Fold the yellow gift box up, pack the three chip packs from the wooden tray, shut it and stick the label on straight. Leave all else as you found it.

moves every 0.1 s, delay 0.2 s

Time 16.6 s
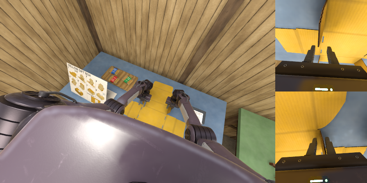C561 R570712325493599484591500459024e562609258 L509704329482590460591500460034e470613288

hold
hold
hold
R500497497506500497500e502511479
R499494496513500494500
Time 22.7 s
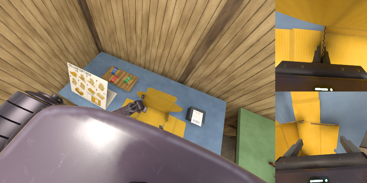C561 R538698271519587545469549418110e541605173 L509716326510597524592500460003e437620271

R500506499
hold
hold
hold
hold
R501500501
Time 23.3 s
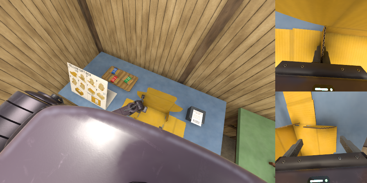C561 R538704271520586546465550421110e540606176 L509716326510597524592500460003e436620270

R501500502
hold
R500500500
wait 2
R501504501 L498506497497500499500
R501508502 L498506497496500496500
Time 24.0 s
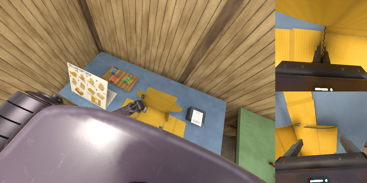C561 R539704272520586546465550421110e540606176 L509716326510597524592500460003e436620270

R502509503 L498506497496500495500
R503508505 L498505497496500495500
R504505508
R504501511 L498505497498500499500
R503494508
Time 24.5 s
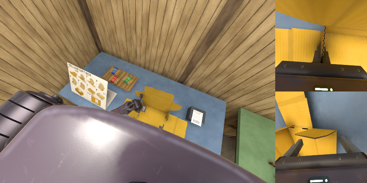C561 R540708274521586546465550421110e540608178 L508716326518596520591491460003e436620268

R502486504
R502482505499501500500e503498497 L498506496499501502500
R503483508498501501500 L498506496501501505500
R504485515497500502500 L498506497502501508500
R505487521495500503500 L498507497502501508500
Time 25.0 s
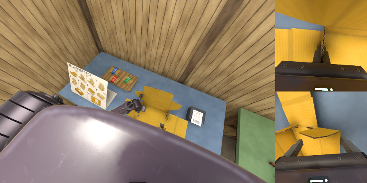C561 R541703277520587544464549420110e540609179 L509716326518596520591491460003e436620268

R505486526493501504500
R504486529491501505500 L497506496499502503500
R503489530491500505500
R503495528491501505500
R502498522494501503500 L497506496499501501500
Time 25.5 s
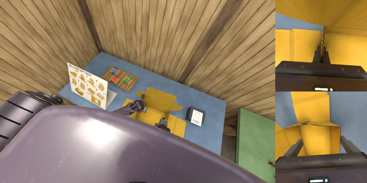C561 R544697288514594531462534414110e539613188 L509716326511597523592499460003e437620270

R499497517
R494499502502500500500
R489500487504501499500e498495483
R487503480505501499500e498493477
R489505481505500498500
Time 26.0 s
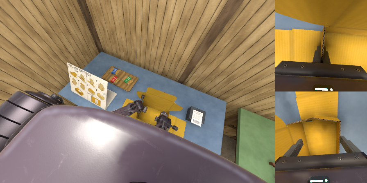C561 R543696294511596524461527412110e539617199 L508716326511597524592500460003e436620270

R493505486504500498500
R496503491503500499500
hold
R499500498
R500500499
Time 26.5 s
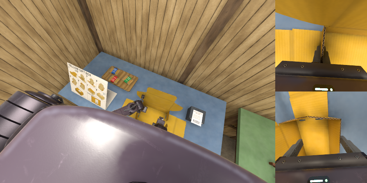C561 R539698287514594531462534414110e538614190 L509716326511597524592500460003e437620270

hold
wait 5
R520502490499499500500
R540503481497498501491
R550502480493499503500
R550500485490500505472
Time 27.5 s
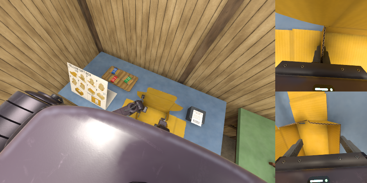C561 R545699284514594530462533413110e539613187 L509716326510597523592500460003e437620270

R543498492491499507500
R534497497494499507465
R528496498496500507500
R522495498496500507500e487505521
R512496499e500504511
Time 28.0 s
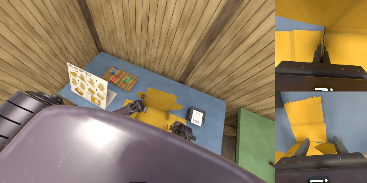C561 R567698279502599517461516409062e538613189 L508716326510597523592500460003e436620270

R504499499e511503499
R500500499500500500500e516502494
R500499499500500501480e516502495
R509498500499500503500e503504509
R520498499498500506460e491507527
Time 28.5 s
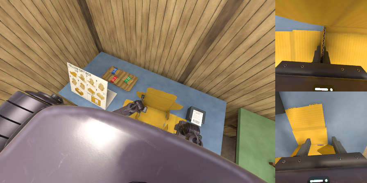C561 R572697278497599514460511409061e539615192 L508716326510597523592500460003e436620270

R528500497497499508460
R533503494497499508460
R538509490498499508465e511508541 L498506497
R543515485499499507500e527508535
R538522485500500506500e531506523 L498506497498501499500
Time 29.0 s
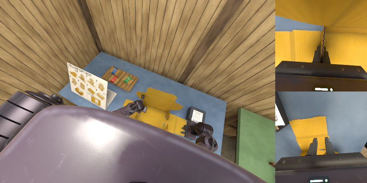C561 R586698277485598510460503408021e537618207 L508716326510597523592500460003e436620270

R526530489501500505500 L498506497497501496500
R512532494 L498506497496501495500
R502530498501500500500 L498505497496501495500
R495519502 L498505497497501496500
R490506504
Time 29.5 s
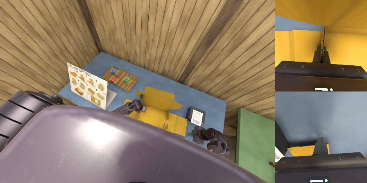C561 R600713271476597510461500408000e551621218 L508716326516596521592494460003e435620268

R484489506
R479475508
R475464512499500499500
R469459518498500497510
R471462518498500494507 L500506496499501500500
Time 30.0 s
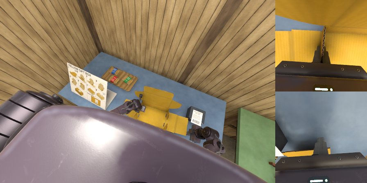C561 R594709274477597510460500408000e548621216 L507716327517596520591492460003e434620268

R472469516499500491522 L500506496500501502500
R475478509501500488500 L500506496500501504500
R476485501503501485540 L500506496501501505500
R476493494506501487538e544486439 L499506496500501504500
R477498490509501490540
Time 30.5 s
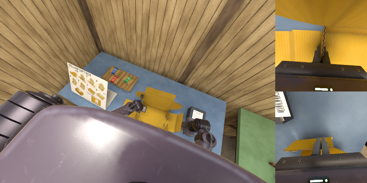C561 R580692281494599509460506408003e541619203 L508716326513597522592497460003e436620268

R480502487511502494540
R482506484512502496540
R483508485513502497539
R485508487514502497534
R486508491514503496500
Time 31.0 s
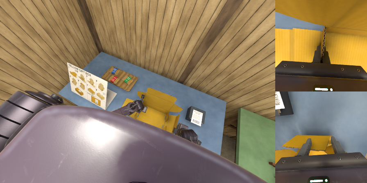C561 R569693275510596527459528413064e561609178 L508716326510597523591500459003e436620270

R487508494515505495515
R487508497515506494500e491496494
R488509498515507494509
R488510499515507494500
R488510499514506494500
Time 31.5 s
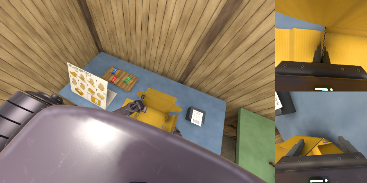C561 R563697271521584550456554429107e561603170 L508716326510597523591500459003e436620270

R491507499509504496500
R496503500504501498500
hold
hold
R485500498500505500500
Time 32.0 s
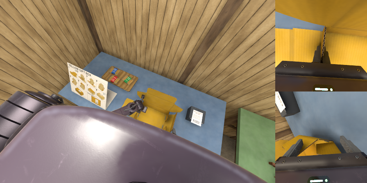C561 R559700271531571563455569444110e553604171 L508716326511597523591500459003e437620270

R472500497500510499500
R470500502500509499500
R477499508499505500500
R490498513496501504500
R502497515492498506500e506506505 L498506498499499501500
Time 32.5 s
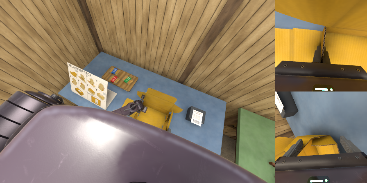C561 R550700272539571559449570449110e543605174 L509716326511597523591500459003e437620270

R507496516491497507500e511507506
R507494518490498508500
R508493522490499509500
R508493526490500509500
R506495525492500506500
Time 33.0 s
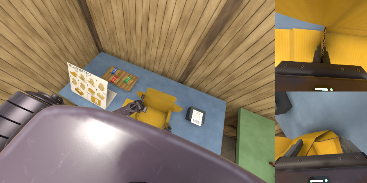C561 R550698280528583548443555439110e543608178 L508716327510597523592500460003e437620270

R503497522496499504500
R500499515498495502500
R497500510499491501500
R496500507500489501500
R495500507500489502500
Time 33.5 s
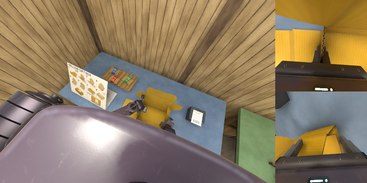C561 R553696289519590539443543430110e543613186 L508716326510597523592500461003e437620270

R495501506499489502500e510502502
R494502506498488502500
R494503506498488502500
R493503505497487502500
R492505505494487502500
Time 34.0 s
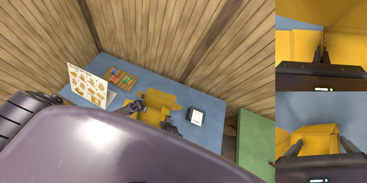C561 R550697292508592539458539418110e548614187 L508716327510597523592500461003e437620270

R492507505492487502500
R492509504490488501500
R493511504488491499500
R493514503486492499500
R494516503485493499500
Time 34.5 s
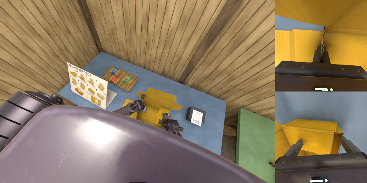C561 R548700294499596526476525406110e550617193 L508716327510597523592500461003e437620270

R497517503485496499500
R498518501485498499500
R498518494488493500500
R498518487491486500500
R503518485493483499500
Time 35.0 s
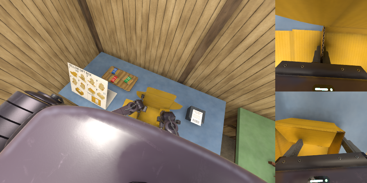C560 R547703296502600509485509402110e554620207 L508716328510597523592500461003e438620272

R509516487496482499500
R512515488496482499500
R515513490496482498500e512499502
R517513493497482497500e516499503
R516512496498482496493
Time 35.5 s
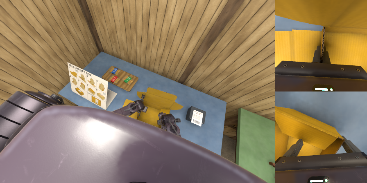C561 R548705292503599510516510402110e560619203 L509716326510597523592500461003e438620270

R515511498499483495500
R515511500499485494488
R515511502500485493500
R514511504500485493483
R514510503500486492500
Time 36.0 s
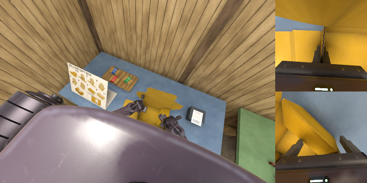C561 R553706294506598519549514414103e570618203 L509716327510597523592500461003e437620270

R514510503500486491489
R512509505500486490500
R512509504500487489488
R511509506501487489500
R513509506501487489489
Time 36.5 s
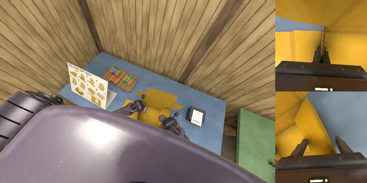C561 R555706298510595529575512435078e581616206 L509716326510597523592500460003e437620270

R513509508502487489500
R514508507502487488500
R511509504500493490500
R511509501498499494500
hold
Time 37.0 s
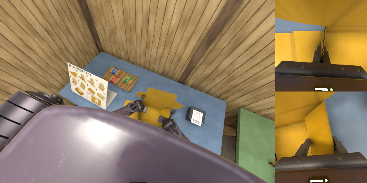C561 R556706302514590540590505457066e588613212 L509716326510597523592500460003e437620271

hold
R506501501499495496490
R503493501499489496500e512494504
R505490499498491497500
R507491497497498499500
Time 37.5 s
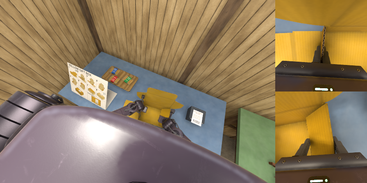C561 R556705302514590540593502463065e589612212 L509716326510597523592500460003e437620270

R505496496498507503505
R503500496499509503500
hold
hold
R500500500500500500500 L500500500500500500500
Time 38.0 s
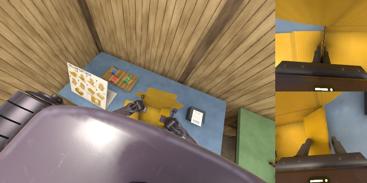C561 R557702301512592538592504461063e591611210 L508716326510597523592500460003e437620270

hold
hold
hold
hold
hold
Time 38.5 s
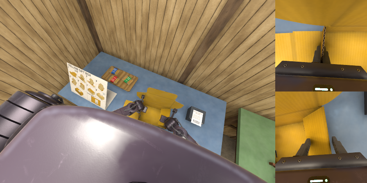C561 R557702300512592538592504461063e591611209 L508716325510597523592500460003e436620269

R500502496500507503511 L499502499
R501503494500514506522 L499504499
R501503492500517507500 L499505499
R502503492500517507534 L499507499
R502504491500517507500
R501504491500517507533
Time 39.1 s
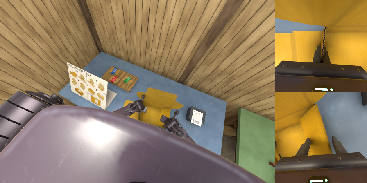C561 R558703299512593536583511446063e588612207 L509716326510597523592500460003e437620270

R500503491500518506500
R498502492500518506506
R497502492500518507500
R496503492499518506500e488503493
R494503493499518506500
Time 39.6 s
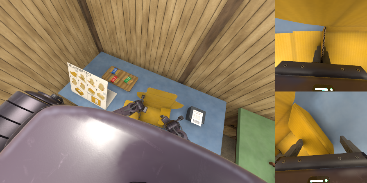C561 R558705294511594532559520422110e581614201 L509716326510597523592500460003e437620270

R493502495499518506500
R492501496499518506500
R492501497499518506493
R492501499499518506500
R492501501499519506489
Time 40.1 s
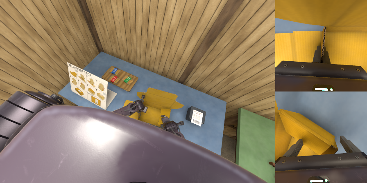C561 R554705292509595529526526407110e573616197 L509716326510597523592500460003e437620270

R492500503499519505500
R492499503499518504500
R493495503499511503500e493502504
R495490503
R496488503
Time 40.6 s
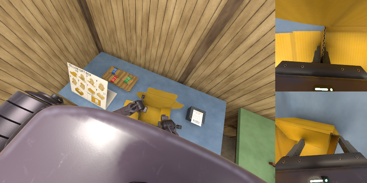C561 R549705293509596526490527404099e563618197 L509716326510597523592500460003e437620270

R497489502
R498493501
R499498500
hold
R500500500500500500460
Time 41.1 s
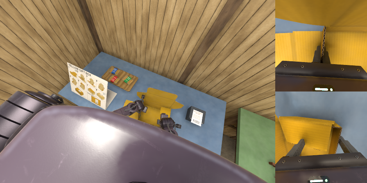C561 R547699294509596525487526404099e563618198 L509716326510597523592500460003e437620270

R500500500500500500460
R500500500500500500460
hold
hold
R499500501500500500467
hold
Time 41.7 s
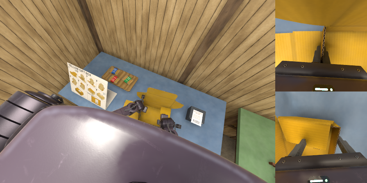C561 R548700293509597524487525404083e563618198 L509716326510597523592500460003e437620270

hold
hold
hold
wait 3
R495499506495500502500
R491499508490500504500
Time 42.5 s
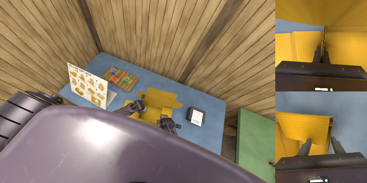C561 R547700293509597524487525404059e563618198 L509716326510597523592500460003e437620270

R489500509488500505500
R490503507488500505500
R494506505489500504500
R499509501491500503500
R503510500495500502500
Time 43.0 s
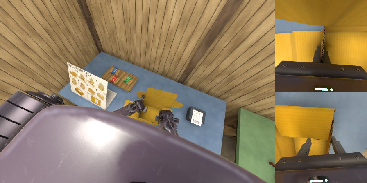C561 R544701295502600505485505401059e556620206 L509716326510597523592500461003e437620270

R506511499
R508511498
R507509498
R505504499
hold
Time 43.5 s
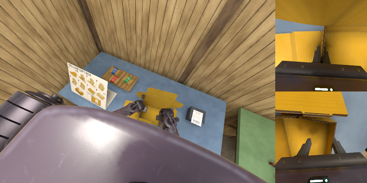C561 R546706295500600498485498401058e552621211 L509716326510597523592500461003e437620270

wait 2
R501500500500500500540
R501500500500500500540
R500500501500500500540
R500500501501499500540
R500500500501499500540
R501499499500500500529
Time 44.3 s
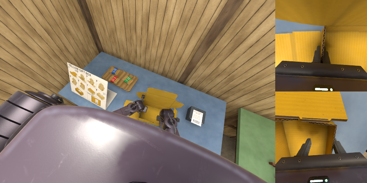C561 R546707295500600498485498401067e552621211 L509716326510597523592500461003e437620270

hold
hold
R500500500
hold
R503496500503502499500
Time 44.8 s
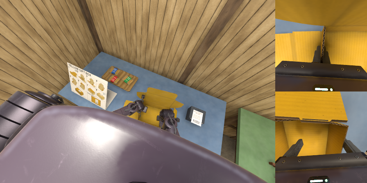C561 R546707295500600499485499401110e552621211 L509716326510597523592500461003e437620270

R508489500509506498500
R511484499514509497500
R511484498515510496500
R510485497515510496500e516493473
R510485497515509495500e519492475
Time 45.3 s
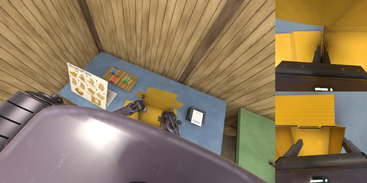C561 R549703295503599511477511403110e554620203 L509716326511597523592499461003e437620270

R509486496515509494500
R508487495515509493500
R507489495515510493500
R507491495513511494500
R508493494510513494500
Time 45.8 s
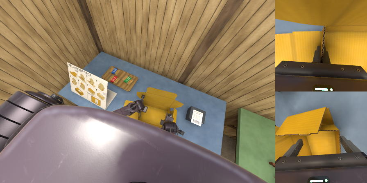C561 R554695293517591537463541416110e562615191 L509716326511597523592499461003e437620270

R509495493509515494500
R508497492506516496500
R508499493502517498500
R508501495498517501500
R509504496495516505500e486505513
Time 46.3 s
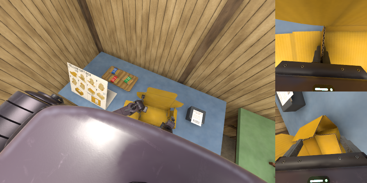C561 R558692289536581546449559437110e558615188 L509716326510597523592500461003e437620270

R509506498493514508500e491505513
R509508500491511511500
R509510503490508513500
R508512506490505514500
R505510505493503511500
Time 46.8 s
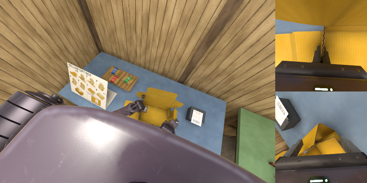C561 R563694287537589527427546449110e551617194 L509716326510597523592500461003e438620270

R502504503497501505500
hold
R500500501500500500500
hold
hold
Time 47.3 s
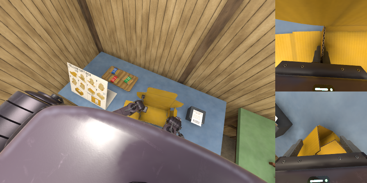C561 R565698289524596515419528449110e548618199 L509716326510597523592500461003e437620270

R500500501500499500482
R498501502500494501500
R495502504499488503475
R492502504499485502500
R490500505501483499490
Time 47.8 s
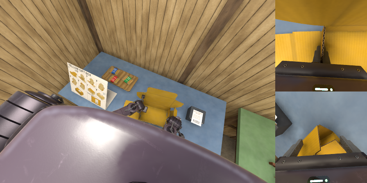C561 R565698289523596515421527445110e548618199 L509716326510597523592500461003e437620270

R491499505501482499486e509498492
R491499505501482500485
R493500506501482500500
R493500506501482500500
R493500507501482500500
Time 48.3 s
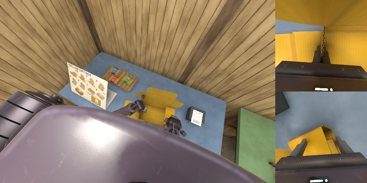C561 R561698291516596521442527423087e551618196 L509716327510597523592500461003e437620270

R494501506501483499500
R496500503501490500500
R498500502501497500500
hold
R499500501
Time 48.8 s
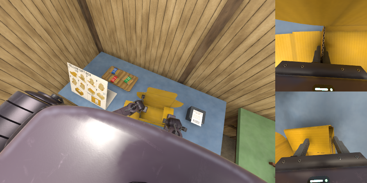C561 R557698294510596526467528410071e552617195 L509716326510597523592500461003e437620270

R499500501500500501500
R498502502497496502500
R496503503493492502500
R495505503491490502500
R494506503492490503500
